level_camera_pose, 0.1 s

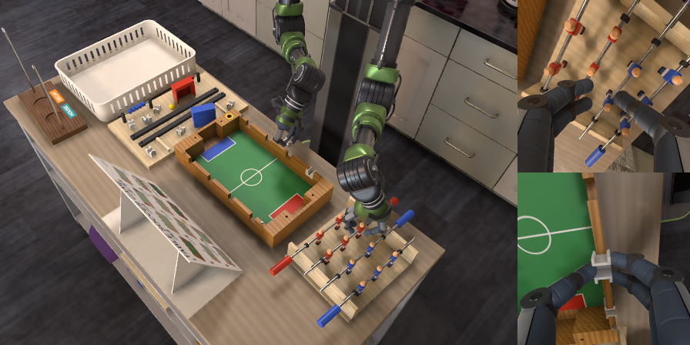R 104 1071 982, 1 100 3, 76 -3 65, 13, tips 0 -16 145, 12 14 146, -12 14 146. L 286 1035 627, -6 99 8, 92 9 -37, 23, tips 0 21 145, 12 -20 147, -12 -20 147. Base. Camera 2056, 1 78 62, 100 -1 0
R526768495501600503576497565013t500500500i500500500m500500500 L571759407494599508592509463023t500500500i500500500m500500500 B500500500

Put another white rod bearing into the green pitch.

R529771492502600502573498569000t500514494i500488496m500489496 L571759407494600508592509463024t500500501
